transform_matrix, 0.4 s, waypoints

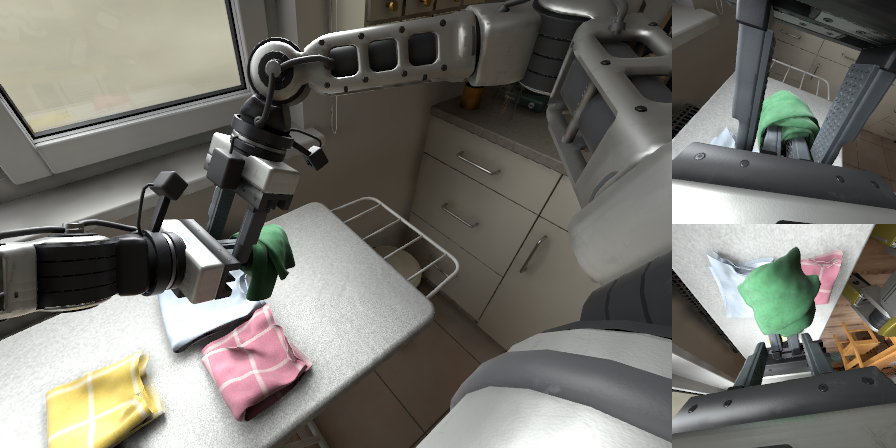R 414 -111 1060, -7 53 -84, -99 -16 -2, 48. L 417 -148 1016, 11 -84 -53, -99 -15 3, 8. Base. Head -37 43. Camera 106 -50 1353, 58 -44 -68, -60 -80 0
right matrix: 0.151 -0.986 -0.068 0.414 -0.830 -0.164 0.533 -0.111 -0.536 -0.024 -0.844 1.060; gripper: 0.048
left matrix: 0.101 -0.988 0.114 0.417 -0.518 -0.150 -0.842 -0.148 0.850 0.026 -0.527 1.016; gripper: 0.008
base: 0.000 0.000 0.000
head: -0.649 0.750

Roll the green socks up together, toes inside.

right matrix: 0.151 -0.986 -0.068 0.414 -0.830 -0.164 0.533 -0.106 -0.536 -0.024 -0.844 1.051
left matrix: 0.101 -0.989 0.111 0.417 -0.517 -0.148 -0.843 -0.148 0.850 0.028 -0.526 1.016; gripper: 0.009
